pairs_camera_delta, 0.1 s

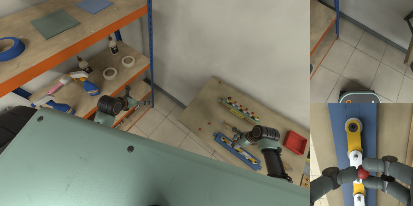R 500 245 728, 2 45 89, 66 -68 32, 4, tips 0 -12 129, 12 9 131, -12 8 130. L -97 -16 674, 34 -11 93, 93 18 -32, 126, tips 0 75 145, 12 -74 147, -12 -74 147. Base. Camera 1687, 0 -46 -89

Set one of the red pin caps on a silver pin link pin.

R: position x=+28 y=+33 z=-9 rotation rx=+0.2 ry=+0.2 rz=-0.1 grip=-4 thumb thumb_x=+0 thumb_y=+3 thumb_z=-1 index index_x=+0 index_y=-3 index_z=-1 middle middle_x=+0 middle_y=-3 middle_z=-1 | L: position x=+0 y=+0 z=+0 rotation rx=+0.0 ry=+0.0 rz=-0.1 | base forward=+0 left=+0 turn_left=+0.0
